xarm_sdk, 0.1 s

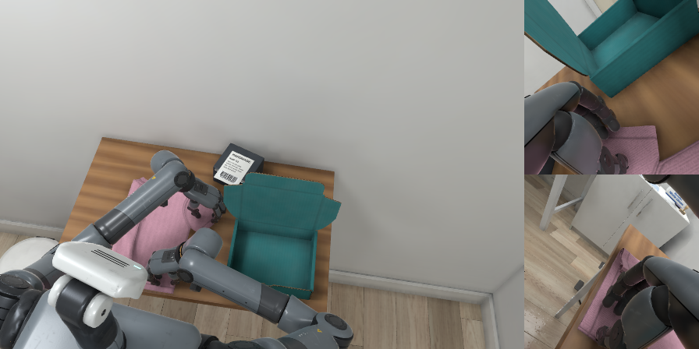R 366 50 23, 1 0 -100, -12 99 0, 23, tips 16 27 123, 25 67 125, 6 67 124, -14 67 121. L 588 9 23, -1 0 -100, -13 99 0, 29, tips 17 -24 123, 26 -70 124, 6 -70 125, -15 -69 121. Base. Camera -161 -246 1323, 59 8 -81, 24 -97 8
right.set_servo_cartesian([366.2, 50.1, 23.2, -179.9, 0.4, -172.8])
right.set_gripper_position(208)
right.move_thumb(16.5, 27.1, 123.3)
right.move_index(25.3, 67.1, 124.8)
right.move_middle(5.6, 67.2, 124.3)
right.move_ring(-14.4, 67.5, 120.8)
left.set_servo_cartesian([588.0, 9.2, 23.5, -179.9, -0.6, -172.5])
left.set_gripper_position(254)
left.move_thumb(16.6, -24.4, 123.2)
left.move_index(25.6, -69.6, 124.3)
left.move_middle(5.6, -69.8, 124.5)
left.move_ring(-14.6, -69.4, 121.0)
base.move(0.0, 0.0, 0.0)

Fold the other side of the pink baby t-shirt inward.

right.set_servo_cartesian([366.3, 50.1, 17.1, -179.9, 0.4, -172.8])
right.set_gripper_position(209)
right.move_thumb(16.5, 26.8, 123.4)
right.move_index(25.2, 67.3, 124.9)
right.move_middle(5.6, 66.6, 124.9)
right.move_ring(-14.9, 67.4, 120.8)
left.set_servo_cartesian([587.3, 8.7, 18.3, -179.8, -0.5, -172.4])
left.move_thumb(16.8, -25.1, 123.3)
left.move_index(25.4, -69.7, 124.3)
left.move_middle(5.6, -69.3, 124.5)
left.move_ring(-14.8, -68.8, 120.7)
